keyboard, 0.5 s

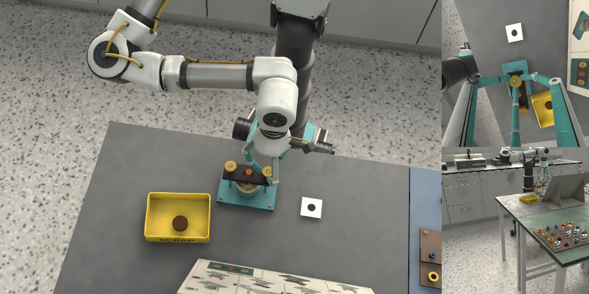R 103 1152 574, 1 100 0, -78 1 -63, 24, tips 0 -19 199, 16 9 199, -15 10 199. Base. Camera 2065, -1 87 49, 100 1 0

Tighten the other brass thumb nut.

> a1 e20 x15 thumb 0 2 0 index -3 -1 -2 middle 2 -2 -1
